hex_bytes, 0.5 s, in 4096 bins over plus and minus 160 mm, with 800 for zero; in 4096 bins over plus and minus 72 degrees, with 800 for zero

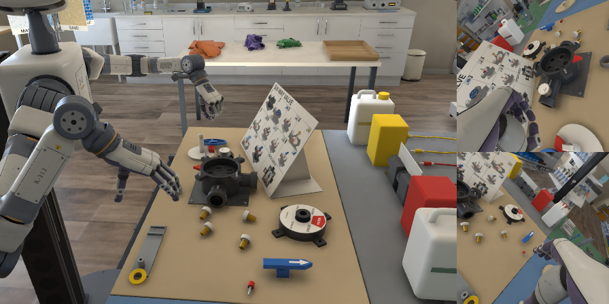R -186 451 660, 0 100 0, 98 0 19, 96, tips 15 -12 123, 21 106 124, 4 106 125, -13 107 122, -28 104 102. L -85 566 1324, -1 100 1, -68 -1 73, 0, tips 17 -36 106, 19 -54 108, 6 -44 74, -10 -40 66, -21 -39 59. Base. Camera 1552, -1 47 88, 100 2 0

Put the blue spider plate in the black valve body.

800800800800800800000800800800800800800800800800800800800800800800636999AB08058DE50EB737FF8788067F9789801800800800800800800800800800800800800
